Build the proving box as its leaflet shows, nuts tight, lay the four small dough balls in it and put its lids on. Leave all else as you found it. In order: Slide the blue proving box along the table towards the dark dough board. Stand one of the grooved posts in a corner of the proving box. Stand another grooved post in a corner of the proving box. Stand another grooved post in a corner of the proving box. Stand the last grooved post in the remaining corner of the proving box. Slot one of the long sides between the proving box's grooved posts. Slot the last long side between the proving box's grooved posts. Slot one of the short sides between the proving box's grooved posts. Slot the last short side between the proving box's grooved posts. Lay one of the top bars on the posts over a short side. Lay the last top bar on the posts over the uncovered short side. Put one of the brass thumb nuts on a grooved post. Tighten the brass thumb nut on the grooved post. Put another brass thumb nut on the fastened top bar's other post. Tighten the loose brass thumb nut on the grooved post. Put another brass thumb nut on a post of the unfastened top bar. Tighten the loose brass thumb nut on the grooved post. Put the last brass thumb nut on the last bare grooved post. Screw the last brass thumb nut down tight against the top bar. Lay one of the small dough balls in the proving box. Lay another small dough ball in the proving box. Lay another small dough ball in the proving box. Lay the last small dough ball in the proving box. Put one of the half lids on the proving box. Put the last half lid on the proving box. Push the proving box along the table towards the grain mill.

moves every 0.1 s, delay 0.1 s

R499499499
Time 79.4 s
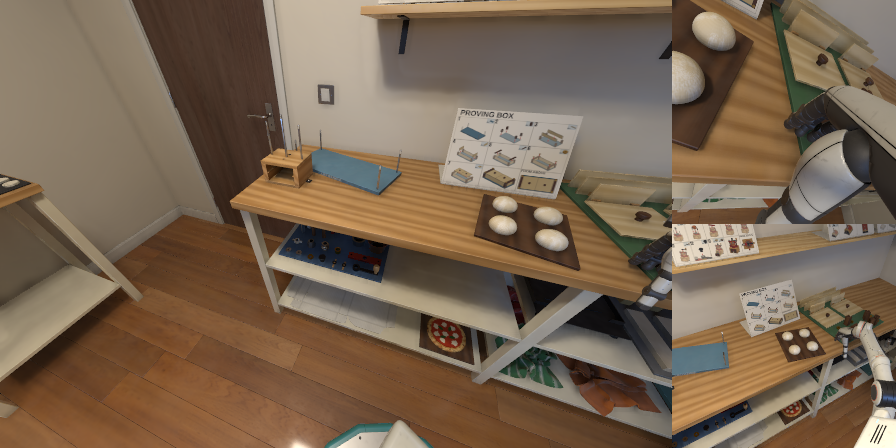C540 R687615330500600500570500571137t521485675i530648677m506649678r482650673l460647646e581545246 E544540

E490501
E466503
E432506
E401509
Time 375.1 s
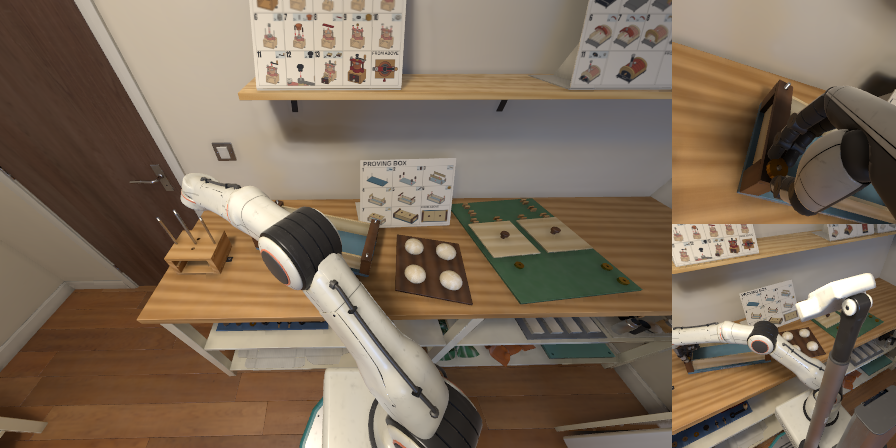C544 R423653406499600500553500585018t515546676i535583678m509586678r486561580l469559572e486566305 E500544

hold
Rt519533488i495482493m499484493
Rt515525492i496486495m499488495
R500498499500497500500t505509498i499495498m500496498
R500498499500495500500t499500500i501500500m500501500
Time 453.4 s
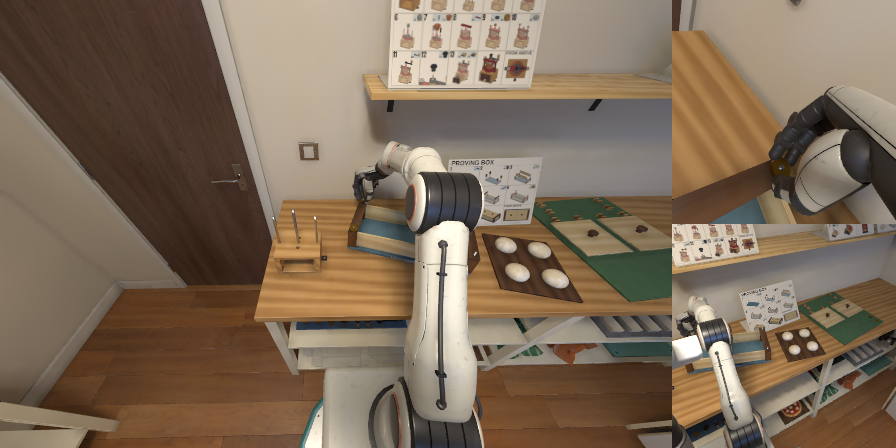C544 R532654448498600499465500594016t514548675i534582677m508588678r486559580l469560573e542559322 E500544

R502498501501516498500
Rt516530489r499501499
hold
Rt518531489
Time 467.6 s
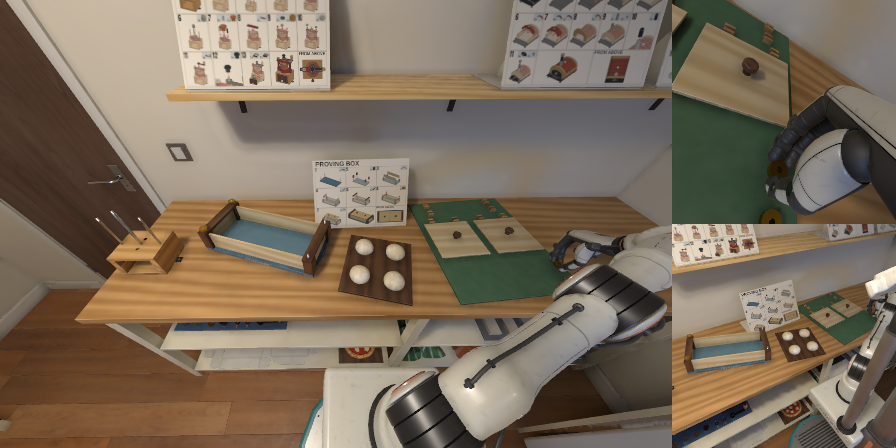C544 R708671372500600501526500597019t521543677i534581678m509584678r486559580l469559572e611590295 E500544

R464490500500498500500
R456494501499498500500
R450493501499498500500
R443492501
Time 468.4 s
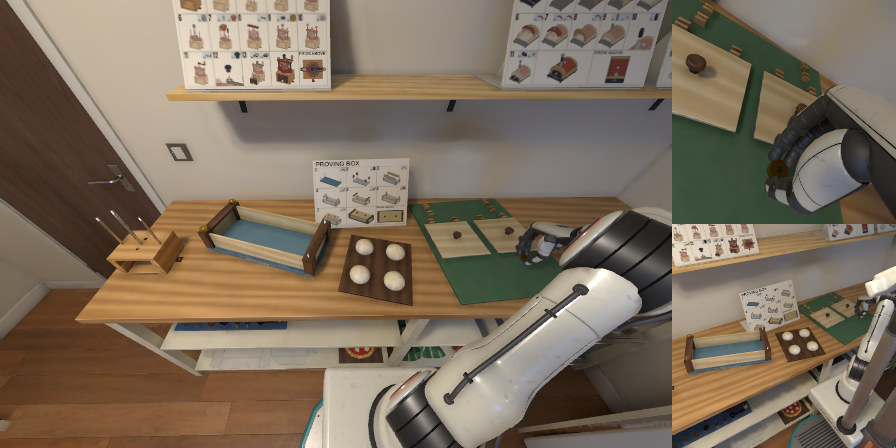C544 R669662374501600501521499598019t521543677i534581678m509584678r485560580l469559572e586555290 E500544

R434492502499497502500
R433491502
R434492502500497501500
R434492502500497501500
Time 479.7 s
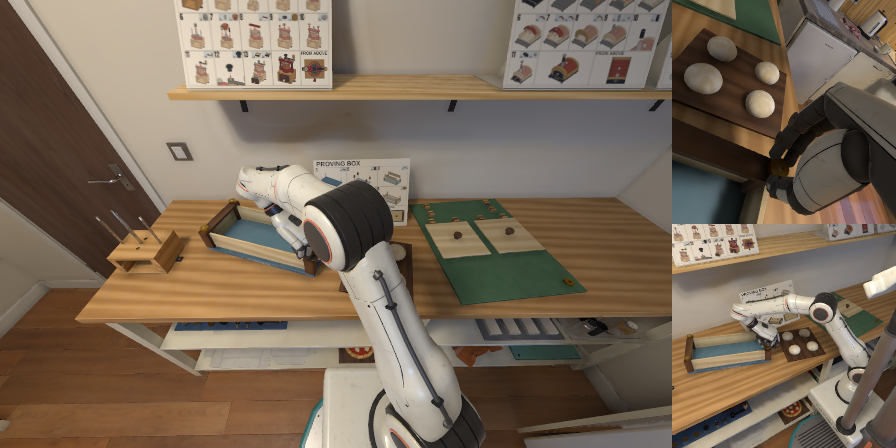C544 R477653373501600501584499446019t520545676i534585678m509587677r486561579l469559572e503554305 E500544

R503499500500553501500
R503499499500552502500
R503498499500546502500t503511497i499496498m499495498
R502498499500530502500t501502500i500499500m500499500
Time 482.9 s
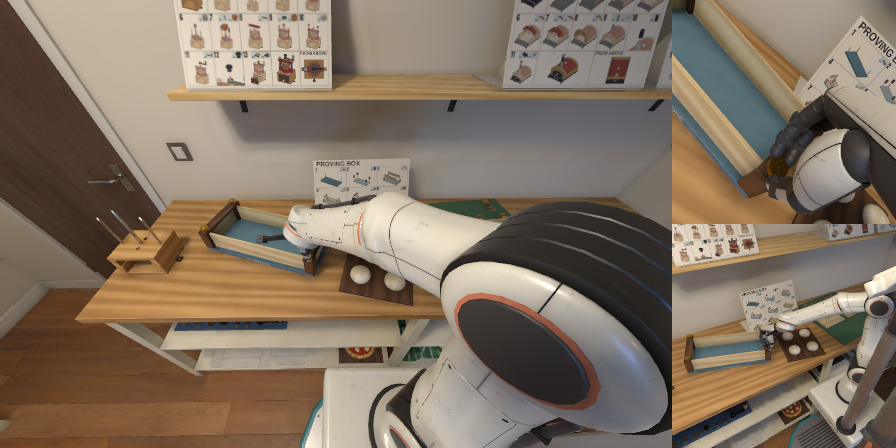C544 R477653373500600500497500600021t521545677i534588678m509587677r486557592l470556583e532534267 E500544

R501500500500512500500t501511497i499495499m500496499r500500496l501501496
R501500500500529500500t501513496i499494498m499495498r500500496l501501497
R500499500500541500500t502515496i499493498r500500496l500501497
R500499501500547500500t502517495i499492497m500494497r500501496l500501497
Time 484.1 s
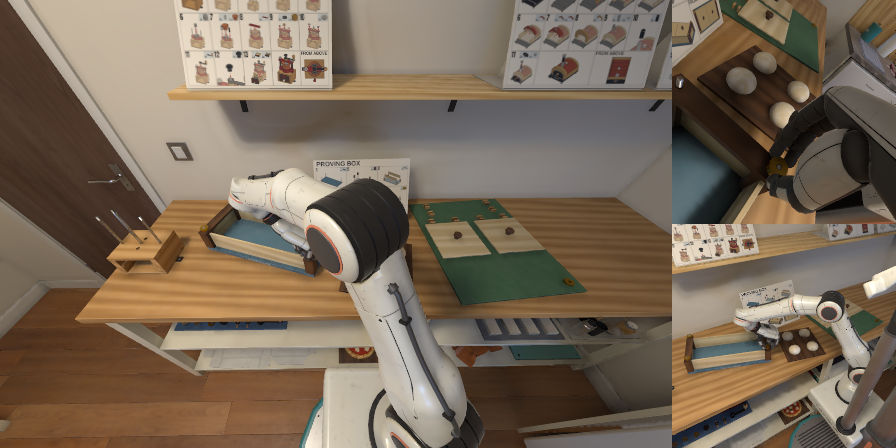C544 R477653373500600501599500489019t521546676i534588677m509586677r486560580l469559573e505549298 E500544

R502499500499553501500
R502499499500554501500
R502499499500552501500
R502499499500552501500
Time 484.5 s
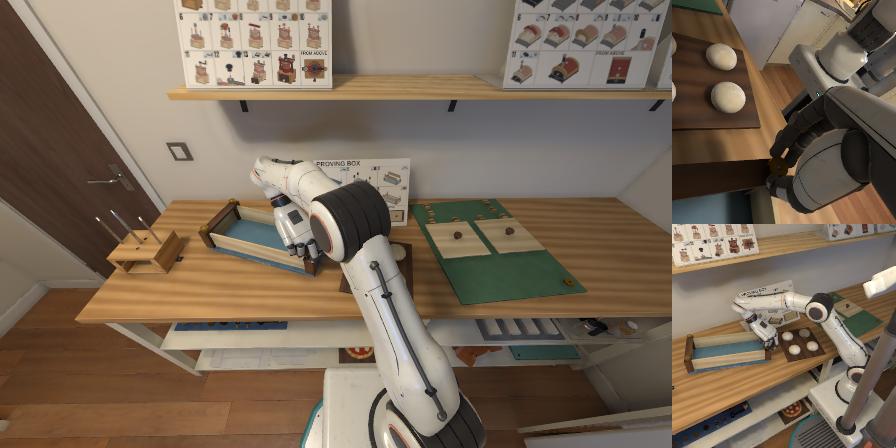C544 R477653373501600501554500416019t521546676i534588678m509586677r486561579l469560572e504558311 E500544

R502499499499543502500t502510498i499495499m500497499
R502499498499526502500t500501500i500499500m500499500
R501498498500511502500t500499500i500501500m500501500
R501497498t501499500i500502500m500502500
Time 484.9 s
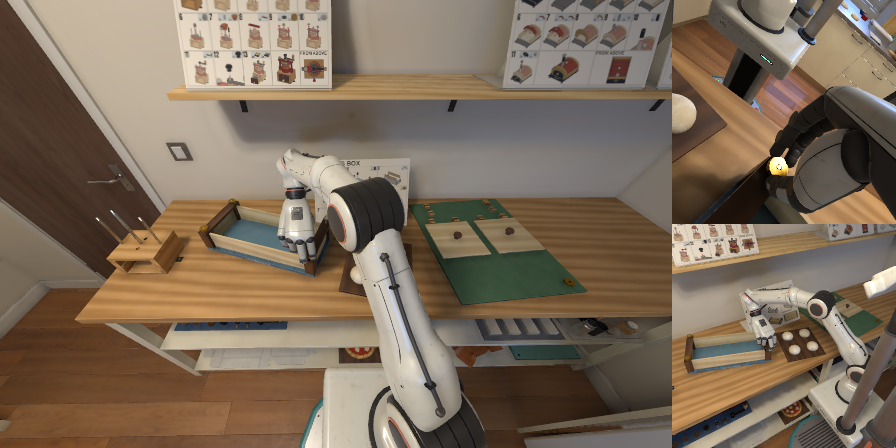C544 R477653373502600500504500400021t520545677i534588678m509586677r486561579l469560572e511560316 E500544

R501496499500491501500t501499500i500503500m500503500
R501494500500470501500t501499499i500503500m500503500
R500495499500454500500t500498499i500501500
R499497498500447499500m500502500r500499502l500499502
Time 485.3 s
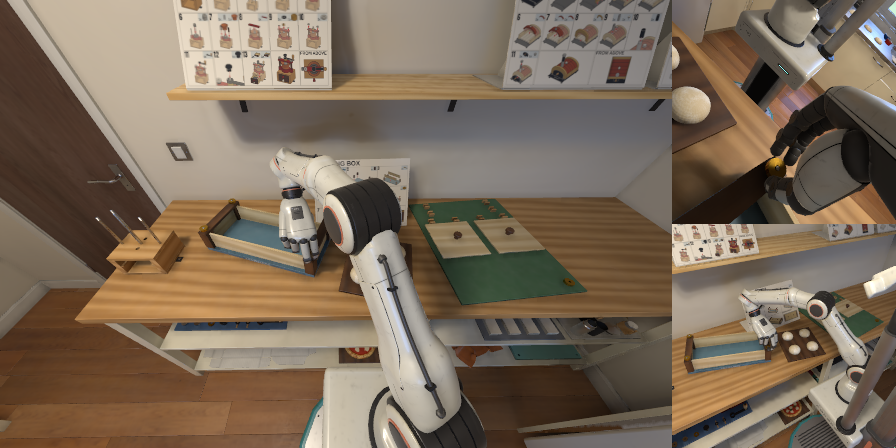C544 R477651374499600500532501405026t521543676i534591678m509589677r486561579l469560572e509559315 E500544

R500499499500444499500t500498500i500501500r500498506l501498505
R500499499500444498500i500501500m500502501r500495507l502496506
R501498498500444498500r500498508l501498507
R500498498500444499500
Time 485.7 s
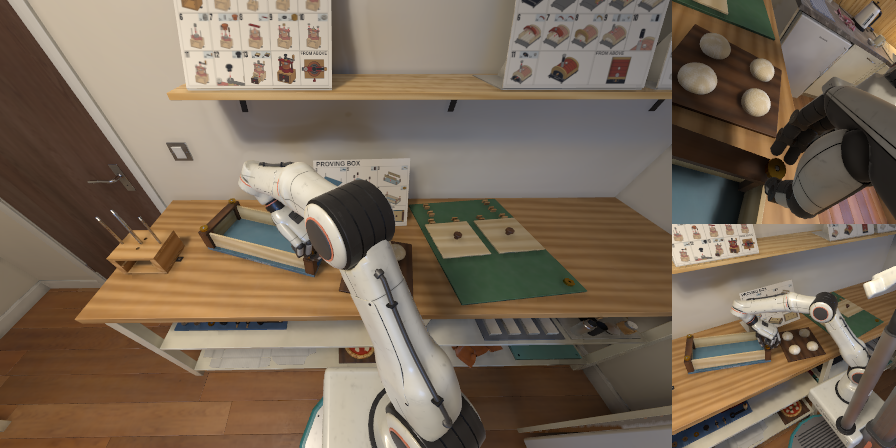C544 R477651373499600500591500459030t521541676i534592678m509591678r486557586l470556578e504554306 E500544

R501498498501444499500r500501505l500500504
R501498498501444499500r500500503
R500498497501444499500r500500503l501500502
R500498498501446500500r500499502l501500502
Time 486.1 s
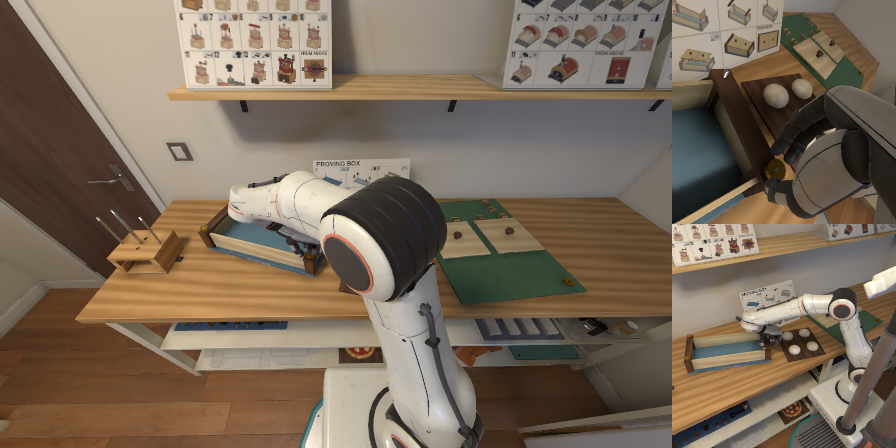C544 R477651373500600499591500541030t521541676i534592678m509592678r486558592l469556583e510543289 E500544

R501499498501447500500
R502499498501450501500
R502499497500453501500
R501501498501461501500
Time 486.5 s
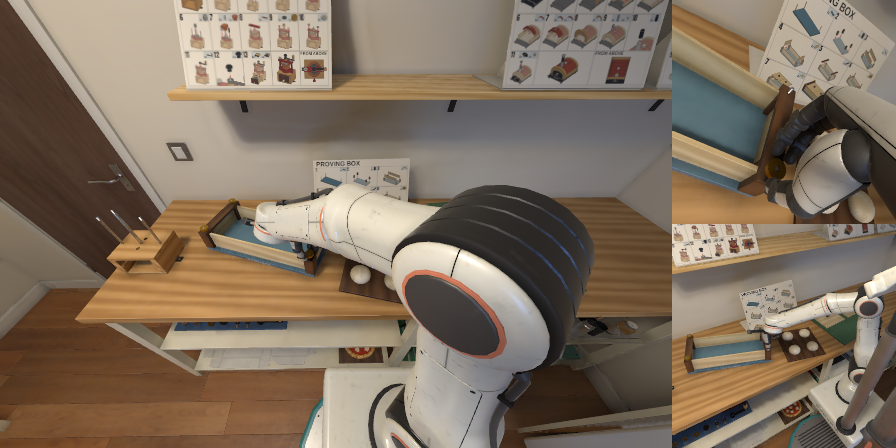C544 R477651373501600499536501593030t521541676i534592678m509592678r486557594l470556584e525535274 E500544

R501503499501470501500t500501501i500498500m500497500
R501503499501481501500t500504501i500495500m500495500
R502501500501491501500t500505500i500495500m500494500
R501500500t500506500i500495500m500494500
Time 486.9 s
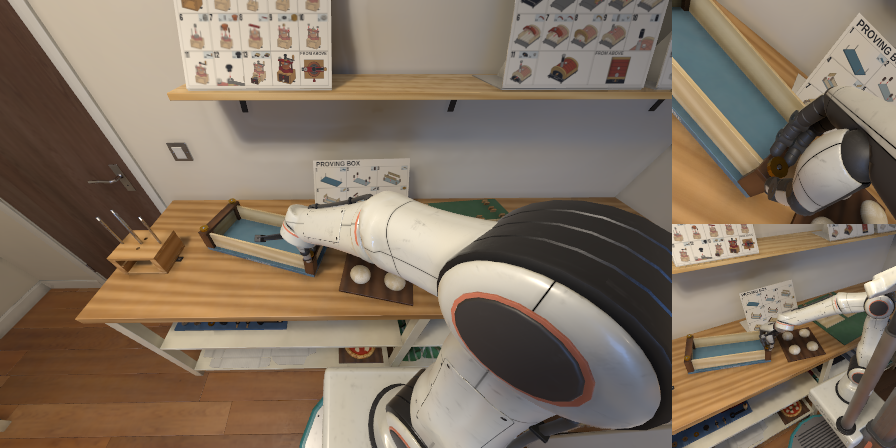C544 R477653373501600500498500600025t521543677i534589678m509589678r486557594l470556584e532534268 E500544

R501500500t500506500i499500500m500500499
R501500499500500501500t501506498i499497499m500497498
Rt502513496i499494498m500494497r500500496l500500497
Rt502515495i499491497m500492497l501500496
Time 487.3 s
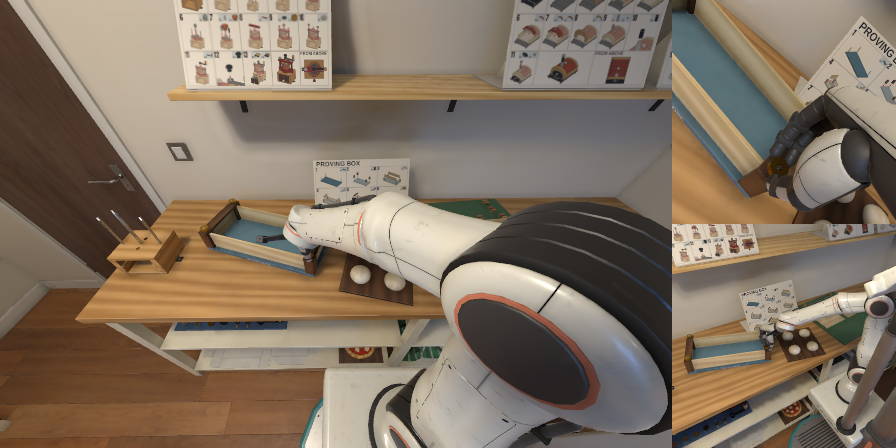C544 R477653373500600500497500600021t521546677i534588678m509588678r486557593l470556584e532534267 E500544

Rr500500496l501501496
R501499500500502500500m500492497r500500496l501501496
R500499500500516500500r500500496
R500499500500532500500t502515495i498492498r500501496l500501497
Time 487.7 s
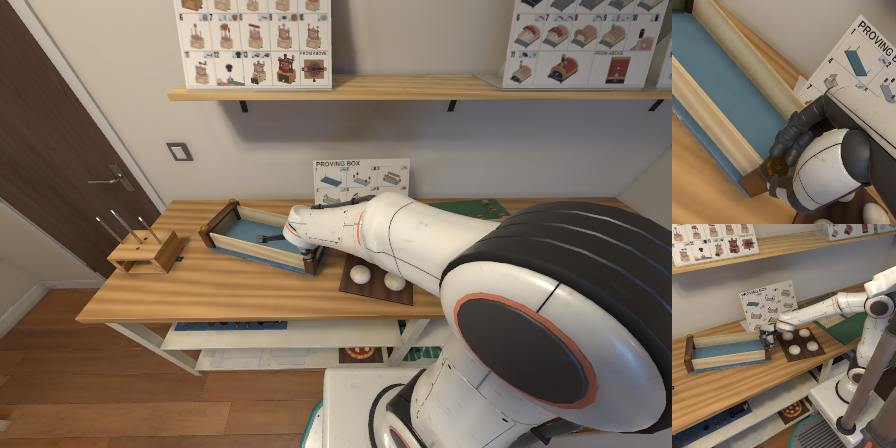C544 R477653373500600500501500600020t521546677i534587678m509586678r486557587l470557579e532534267 E500544

R500499500501542500500t502517495i498491498m499492497r500501496l500501497
R500499500500548500500r500501496l500501497
R500499500500550499500r499501496l500501497
R500499501499551499500t502518495l500501497
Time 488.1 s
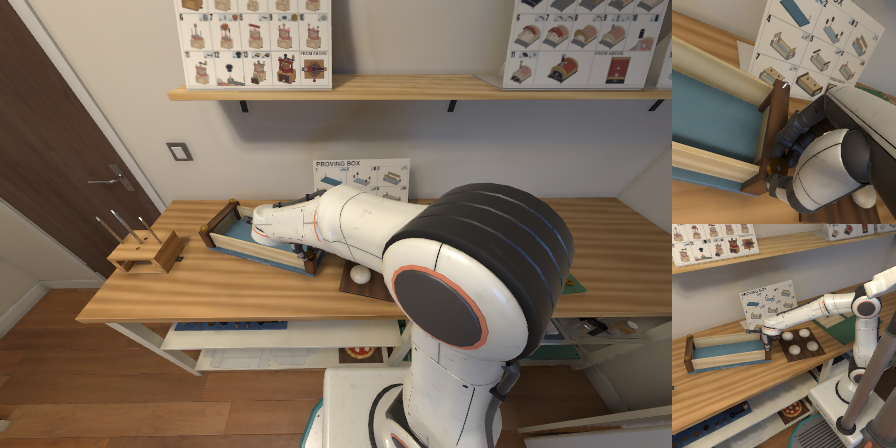C544 R477653373499600501561500579020t521546676i534587678m508586678r486558583l470558575e524536275 E500544

R500499501499551499500r499502498l500501498
R500499501499553500500
R500499500499553500500
R501499500499553500500r500502499
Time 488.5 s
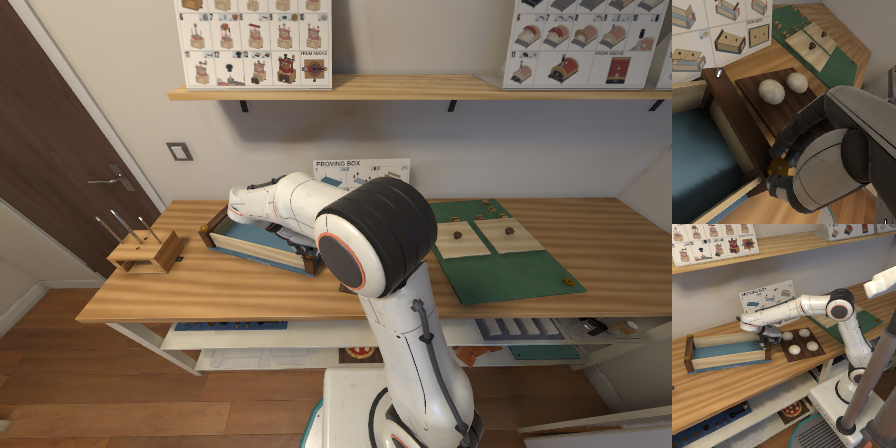C544 R477653373500600501599500513019t521546677i534587678m508586678r486559580l469559572e509544291 E500544

R501499500499552500500
R501499500499552501500
R501499500499553501500
R501499500500552501500
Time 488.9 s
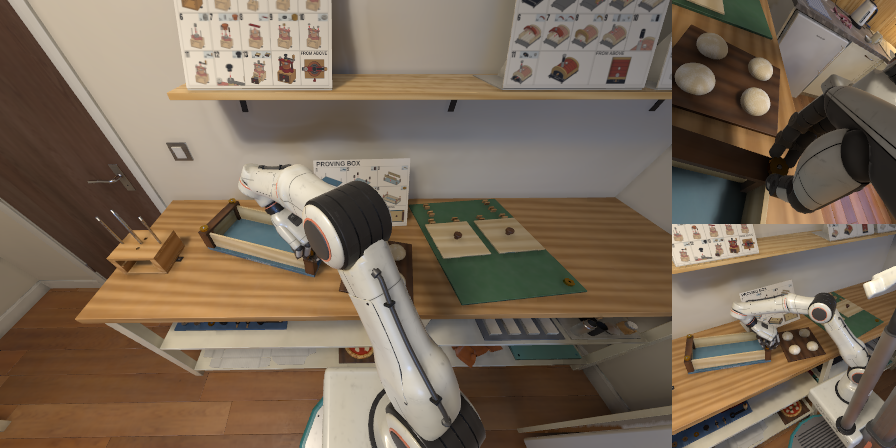C544 R477653374501600501579500439019t521546677i534587678m508586678r486561579l469559572e503555306 E500544

R501499499500552501500
R502499499500551502500t502516495
R501499499500541502500t500508498i499496499m500497499
R501498499500523502500t499500500i500501500m500501500
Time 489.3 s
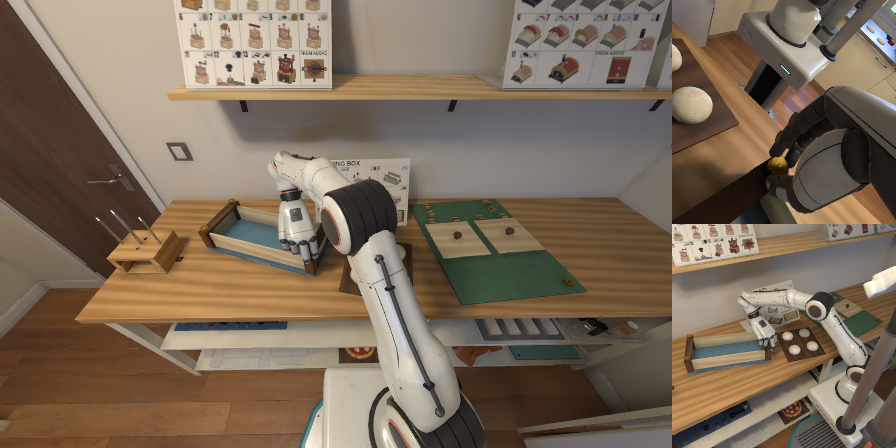C544 R477653374502600500516500401019t521546677i534587678m508586678r486561579l469559572e508560316 E500544

R501498499500508502500t500499500
R501497499t500499500i500502500m500502500
R501495499500487502500t500499500i500502500m500502500
R501494499500466501500t500498500i500503500m500503500
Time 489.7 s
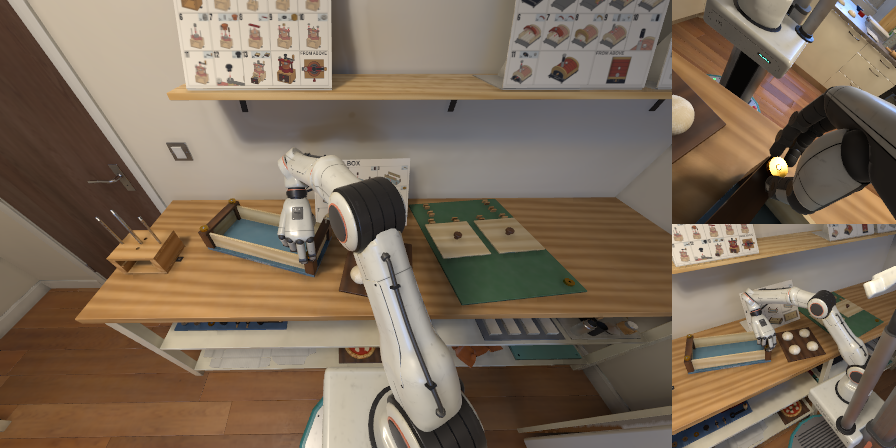C544 R477652374501600500505500400024t521544677i534589679m508588678r486561579l469559572e511559316 E500544

R500495499500451500500t500497500i500504500m500503500r500500501l500500501
R499497499500446499500r500499502l501498503
R500499499500445498500i500501500m500502500r500499505l500499505
R500499498500444498500r500499504l501496505
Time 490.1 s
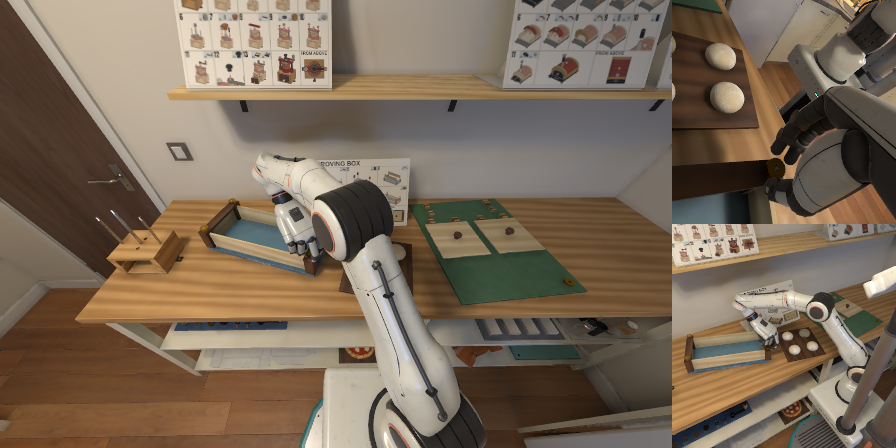C544 R477651374499600500570501428030t521541677i534593679m508591678r486560581l469558574e505558311 E500544

R500499498500444499500t501500500i500499500r500498509l501498507
R501498499501444499500m501500500l500500504
R501498499501443499500r500499507l501500505
R501498498501443499500
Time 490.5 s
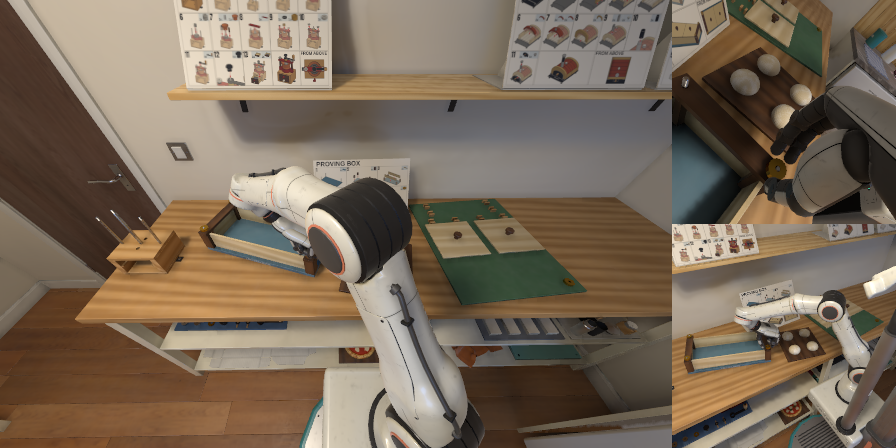C544 R477651374499600499600501505030t521541677i534593679m509592678r486558591l469556581e506548297 E500544

R501498498501446499500l501500502
R501498498501446500500l500500501
R501498498501447500500
R501498498501450501500
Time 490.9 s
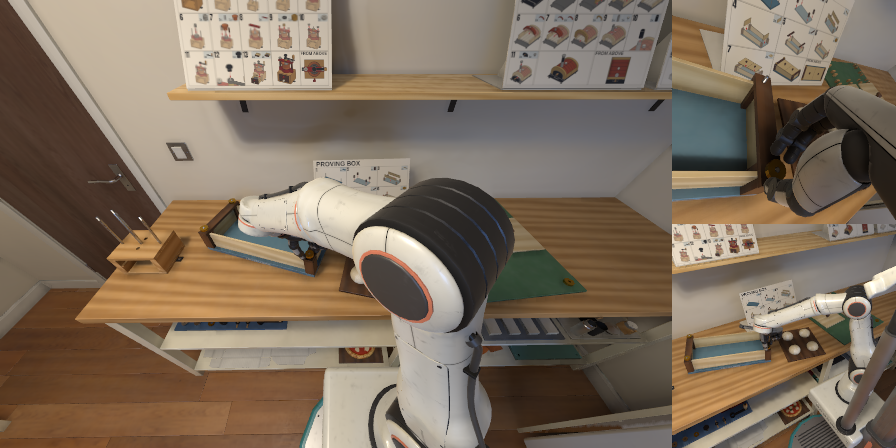C544 R477651374501600499565500576030t521541677i534592679m509592678r486558593l470556584e518538280 E500544

R501499498501454501500
R502502498501463501500
R502504498501472501500t500504500i500494500m500496500
R502503500501483501500t500506500i500493500m500495500
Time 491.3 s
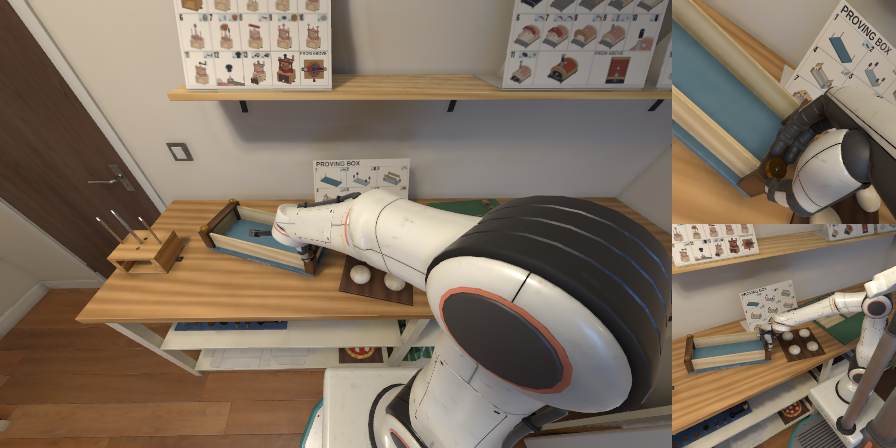C544 R477652373501600499509501600030t521541677i534592679m509592678r486558593l469555584e530534269 E500544

R501501501501492501500i500492499m500495500
Rt500501500i499498499m500495500
Rt500503499i499497499m500499500
R501500499500500501500t501510497i499494498m499497498r500500499l501500499
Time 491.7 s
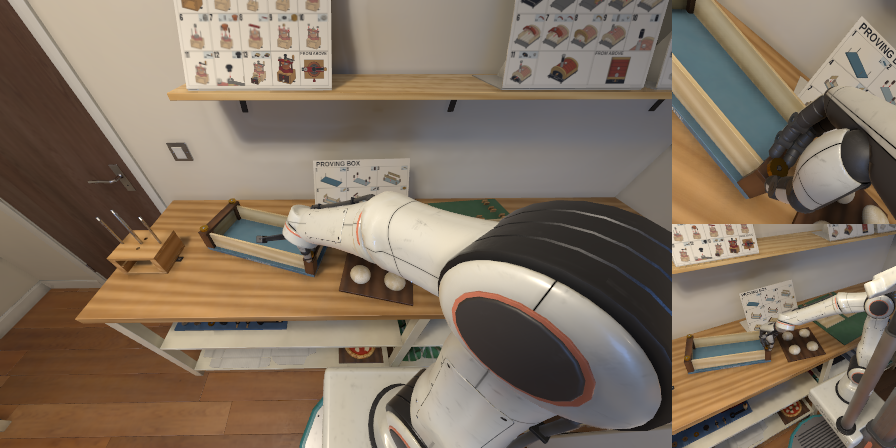C544 R477653374501600500497500600023t521543677i534587678m509587678r486558593l469555584e532534268 E500544

Rt502517495i499491497m499495497r500500496l501501496
Rt502520494i498489497m499492496
Rm500492497r500500496l501501496
R501499500500504500500t502518495r500500496l501501497
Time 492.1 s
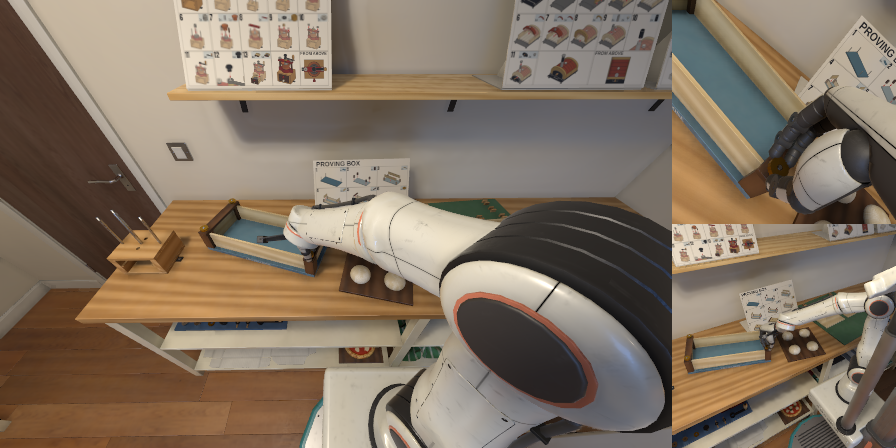C544 R477653373500600500497500600019t521546676i534586678m508586677r486558590l470556581e532534267 E500544

R501499500500519500500r500500496l501501497
R501499500500534500500r500501496l500501497
R501500500500544500500r500501496l500501497
R501499500500548499500
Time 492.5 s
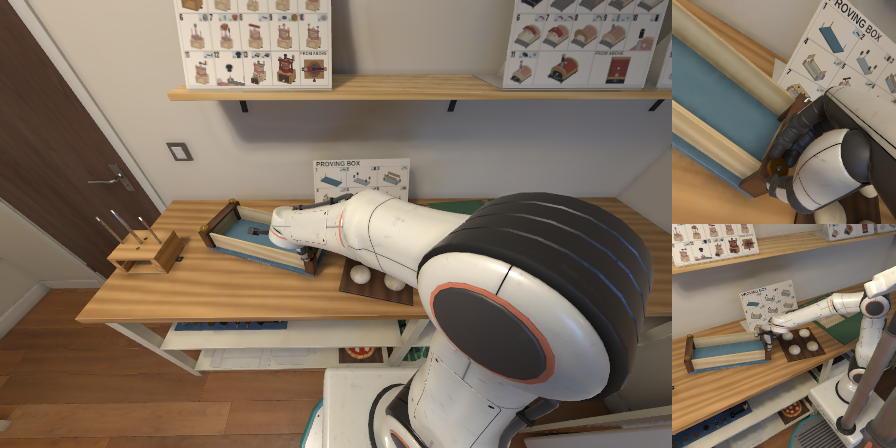C544 R477653373499600500531500595019t521545677i534586678m509586677r486558585l470558576e529534270 E500544

R501499500500551499500r499501496l500501497
R501499500499551499500
R501499500499552499500
R501499499499553499500r500502498l500501499
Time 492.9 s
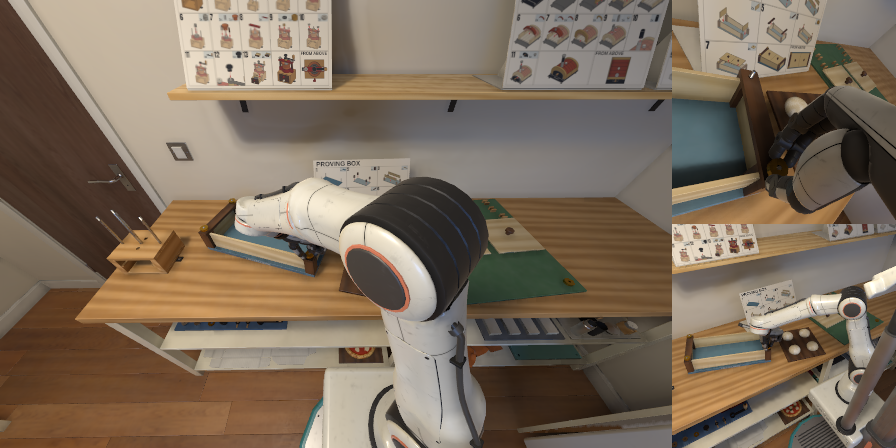C544 R477653373500600501588500547020t521545677i534586678m509586677r486559581l469559573e515539283 E500544

R501499499499553500500
R501499499499553500500
R501499499499552501500
R501499499499552501500
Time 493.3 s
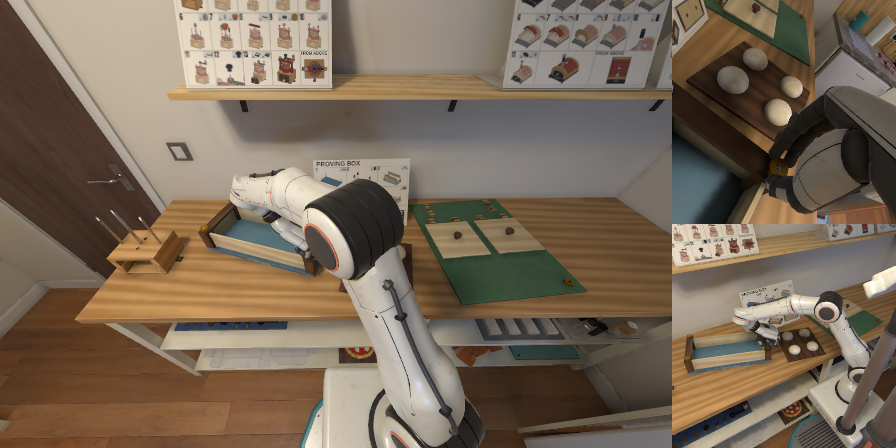C544 R477653373501600501596499471019t521545677i534586679m509586677r486561579l469560572e504550299 E500544

R501499499499552501500
R500499498499552501500
R500499498500552502500
R500499498500551502500t501516495i498491497m500495497
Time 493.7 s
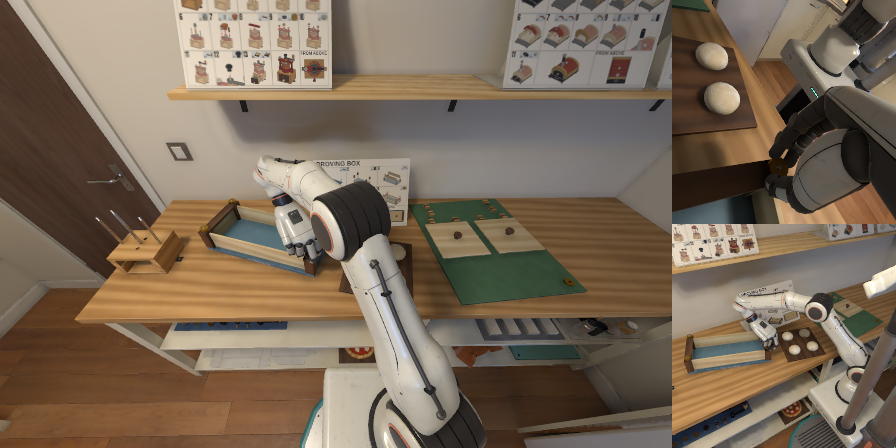C544 R477653373502600501547500412019t522545677i534586679m509586677r486561579l469560572e505559312 E500544

R500499498499536502500t500507498i499496499m500498499
R500499499499519502500t499500500i500501500m500501500
R500497498500507502500t500499500m500501500
R500496498501500502500t500499500i500502500m500502500
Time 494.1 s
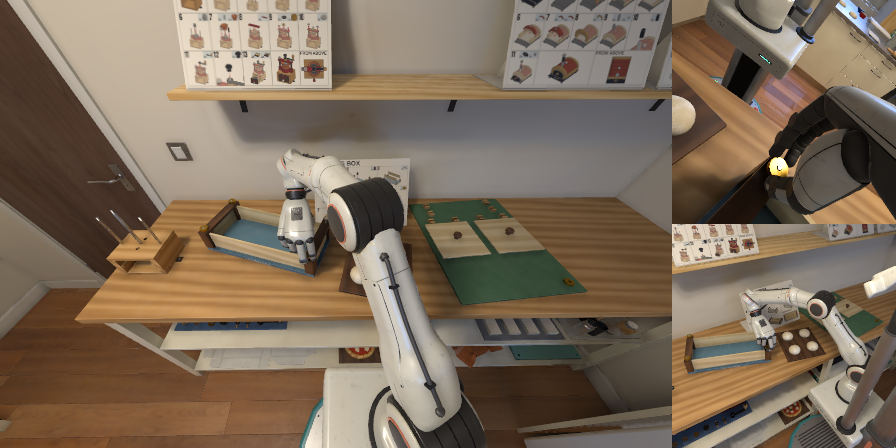C544 R477653373502600500503499400022t521543677i534587679m509587677r486561579l469560572e510560316 E500544

R501495499500483502500t500499500i500502500m500503500
R501494501500464501500t500497500i500505500m500505501r500500501l500500501
R500496500500452500500r500496504l500500504
R500498499500445499500t500499499r500497509l501497507
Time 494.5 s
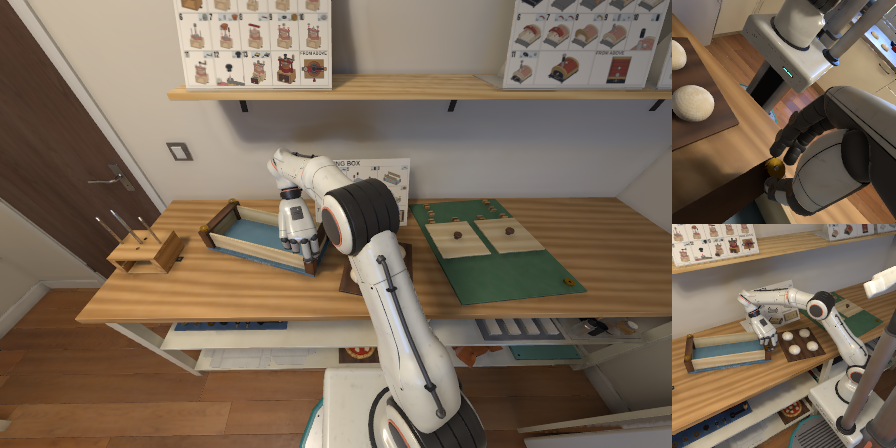C544 R477651374499600500537501407029t521541677i534591679m509591678r486560580l468560573e508559315 E500544

R500499499500444499500i499500499r500499506l501496508
R500498499500444498500t500501500r500500504
R501499498500444498500r500500503l500500502
R501499498500444499500l501500503
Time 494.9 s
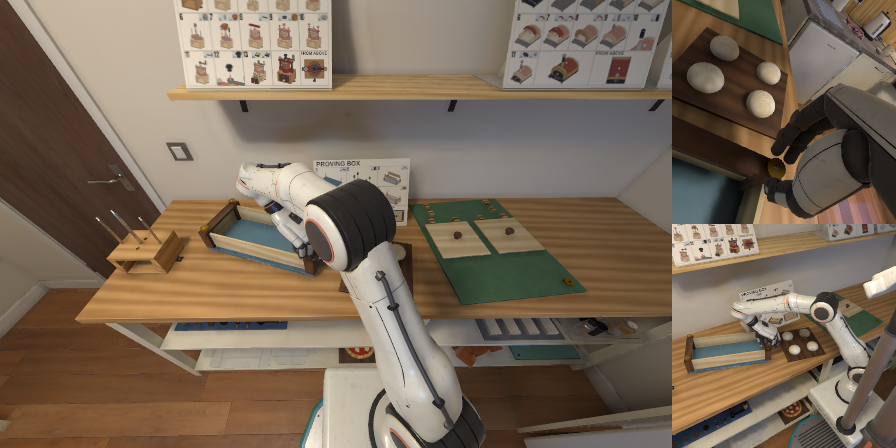C544 R477651374499600500594500465030t521541677i533592678m509592678r486558588l469556581e504554305 E500544

R501498498501443499500r500500503
R500497498501444499500r500500503
R500498498501445500500r500500503
R501499499501446500500
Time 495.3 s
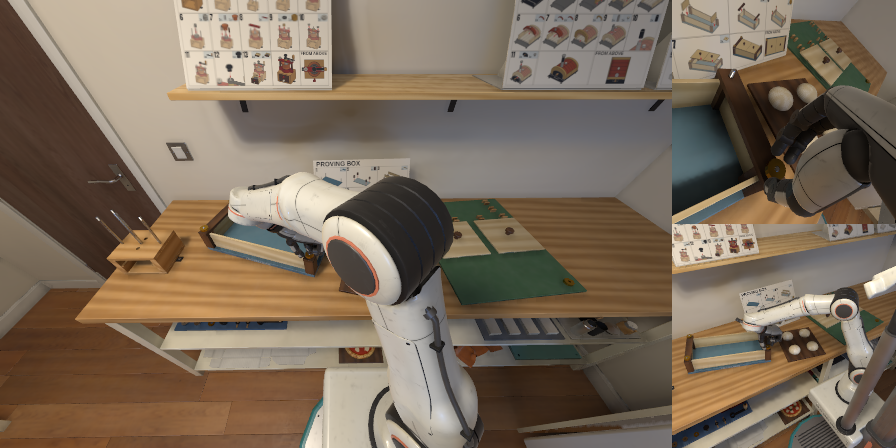C544 R477651374500600499589500546030t521541677i533592678m509592678r486557592l470556584e511542288 E500544

R502499498501447500500
R502498497500450500500l500499501
R501499497500454501500
R501502499501464501500
